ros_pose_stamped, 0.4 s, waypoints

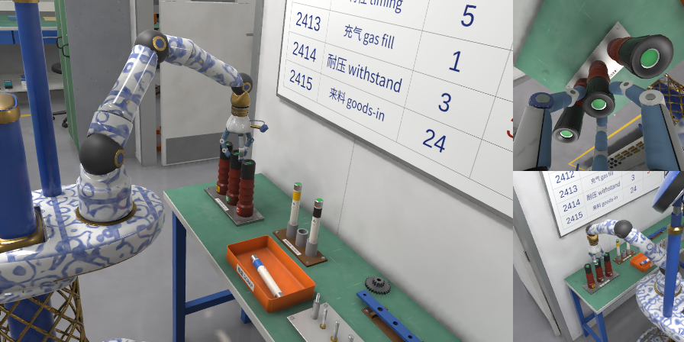R 543 164 204, 0 0 -100, -98 -21 0, 44, tips 0 -30 146, 30 9 146, -22 20 146. Base. Camera -130 -1100 835, 46 77 -43, 87 -48 8
pose: {position: {x: 0.5432, y: 0.1635, z: 0.2040}, orientation: {x: 0.779, y: -0.627, z: 0.000, w: 0.002}}
gripper: {position: 0.0443}
thumb: {thumb_x: 0.0000, thumb_y: -0.0298, thumb_z: 0.1457}
index: {index_x: 0.0299, index_y: 0.0087, index_z: 0.1459}
middle: {middle_x: -0.0221, middle_y: 0.0197, middle_z: 0.1464}
base: {forward: 0.0000, left: 0.0000, turn_left: 0.000}

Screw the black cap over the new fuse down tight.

pose: {position: {x: 0.5427, y: 0.1626, z: 0.2333}, orientation: {x: 0.841, y: -0.541, z: 0.001, w: 0.001}}
gripper: {position: 0.0559}
thumb: {thumb_x: 0.0000, thumb_y: -0.0351, thumb_z: 0.1458}
index: {index_x: 0.0304, index_y: 0.0139, index_z: 0.1456}
middle: {middle_x: -0.0278, middle_y: 0.0193, middle_z: 0.1454}
base: {forward: 0.0001, left: -0.0001, turn_left: 0.001}
